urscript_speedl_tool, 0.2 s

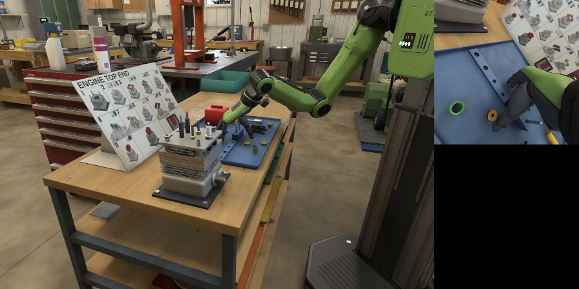R 68 390 912, 14 98 17, -99 14 2, 96, tips 15 -8 124, 21 103 125, 4 103 125, -12 102 121. Base. Camera 1240, 0 42 91, 100 1 0

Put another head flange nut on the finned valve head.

speedl(in_tool([-0.004, 0.049, -0.008, 0.01, 0.01, 0.04]), a=5)
rq_move(0)
set_thumb([0.000, 0.000, 0.000])
set_index([0.000, 0.000, 0.000])
set_middle([0.000, 0.000, 0.000])
set_ring([0.000, 0.000, 0.000])
set_base([0.000, 0.000, 0.00])
